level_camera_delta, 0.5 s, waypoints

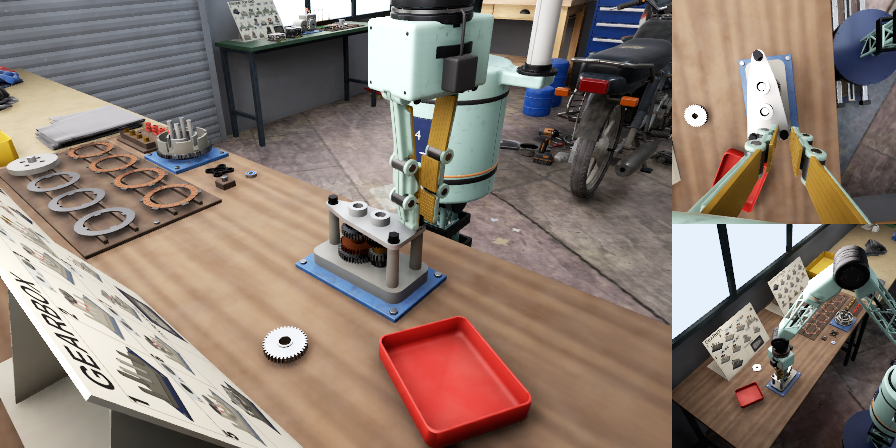R 103 298 548, 0 100 0, 85 0 53, 22. Base. Camera 1245, -2 50 86, 100 3 0

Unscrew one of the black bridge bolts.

R500500500499499500478 B500500500
